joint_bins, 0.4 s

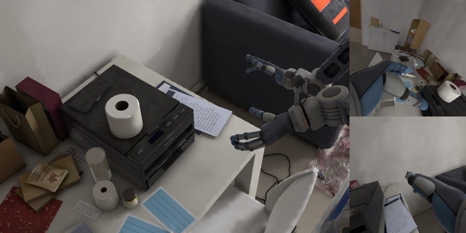R joints 36 23 30 141 -13 -54 61, 696 -127 246, 64 63 -43, 74 -66 13, 38, tips 43 73 64, 22 119 83, 4 126 88, -10 88 102. L joints 0 -22 20 143 104 -54 14, 541 166 407, 92 8 -39, 13 -99 9, 81, tips 13 10 103, 18 -89 104, 3 -89 105, -11 -90 102. Torso joints 475. Camera 235 742 1196, 44 -48 -76, -77 -63 -5

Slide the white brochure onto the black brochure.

98 154 126 128 149 108 94 118 128 128 128 128 128 128 128 128 128 128 128 128 128 128 128 128 128 128 128 255 128 128 128 128 128 128 128 128 128 128 128 128 128
